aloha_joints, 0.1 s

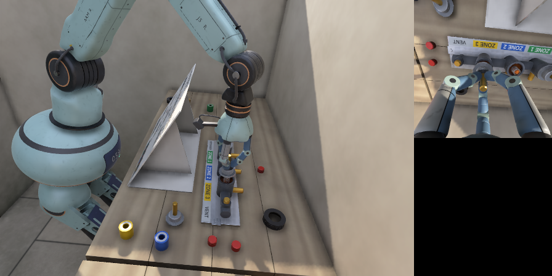R joints 23 23 100 5 49 -91, 441 -192 123, 0 0 -100, 42 91 0, 6, tips 0 -11 146, 10 6 146, -9 5 146. Torso joints 234. Base. Camera 370 -713 521, 1 85 -53, 100 4 8
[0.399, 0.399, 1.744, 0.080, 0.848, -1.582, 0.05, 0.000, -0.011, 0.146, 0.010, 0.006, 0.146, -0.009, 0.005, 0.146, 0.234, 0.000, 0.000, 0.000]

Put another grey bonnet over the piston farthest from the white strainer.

[0.395, 0.406, 1.738, 0.084, 0.844, -1.580, 0.00, 0.000, -0.001, 0.141, -0.004, -0.003, 0.137, 0.003, -0.001, 0.139, 0.234, 0.000, 0.000, 0.000]
